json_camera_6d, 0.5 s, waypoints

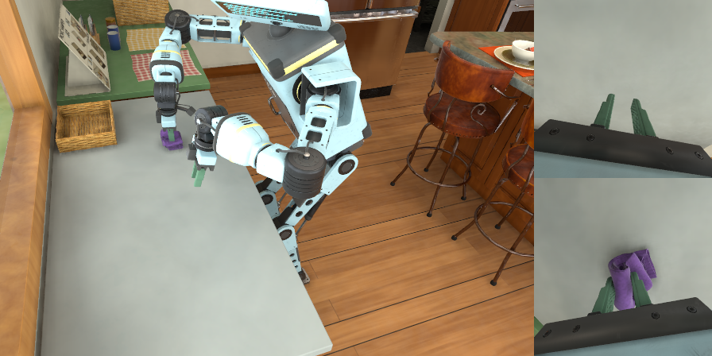R -365 -166 1545, -8 62 78, 15 78 -60, 27. L -210 1 1206, -30 77 56, 30 64 -71, 30. Base. Camera 1741, 5 -75 -65
{"right": {"position": [-0.365, -0.166, 1.545], "rotation": [0.985, -0.070, 0.158, 0.153, 0.782, -0.604], "gripper": 0.027}, "left": {"position": [-0.210, 0.001, 1.206], "rotation": [0.906, 0.040, 0.422, 0.303, 0.637, -0.709], "gripper": 0.030}, "base": [0.000, 0.000, 0.000]}

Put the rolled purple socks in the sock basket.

{"right": {"position": [-0.364, -0.161, 1.541], "rotation": [0.985, -0.072, 0.154, 0.145, 0.831, -0.537], "gripper": 0.020}, "left": {"position": [-0.210, 0.001, 1.206], "rotation": [0.902, 0.049, 0.430, 0.304, 0.635, -0.710], "gripper": 0.030}, "base": [0.000, 0.000, 0.001]}
